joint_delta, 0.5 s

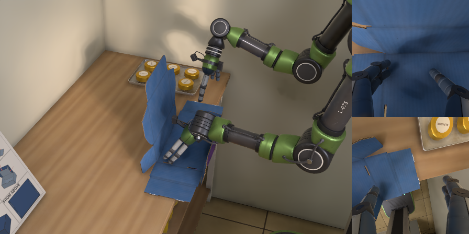R joints 9 14 92 35 -101 96, 559 -246 105, 4 -11 -99, -13 -99 11, 126, tips 0 -75 145, 12 74 147, -12 74 147. L joints -11 5 83 41 -60 73, 593 66 21, 53 -1 -85, -8 -100 -3, 81, tips 0 49 146, 12 -48 147, -12 -49 146. Torso joints 690. Base. Camera 230 1301 1094, 23 -78 -59, -95 -31 4

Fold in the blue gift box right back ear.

R492693168405656621500t500500500i500500500m500500500 L495504480484507502501t500501500i500500500m500499501 T499 B500500500
